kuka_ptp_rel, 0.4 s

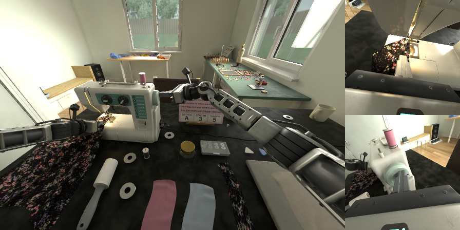R joints 72 9 -61 58 -72 38 -49, 631 107 248, 34 90 -26, 94 -35 1, 0. L joints 89 75 -116 92 12 -16 -98, 577 446 94, 87 0 -50, -3 -100 -5, 0. Torso joints 337. Base. Head 6 34. Camera 128 8 478, 82 8 -57, 10 -99 0

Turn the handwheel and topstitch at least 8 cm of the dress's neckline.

R: PTP_REL {A1 -4.37, A2 2.85, A3 -1.88, A4 6.39, A5 -2.20, A6 -3.90, A7 1.52}
R: GRIP(0.3)
L: PTP_REL {A1 -0.04, A2 -0.45, A3 -0.05, A4 -0.54, A5 0.21, A6 0.15, A7 0.02}
L: GRIP(0.2)
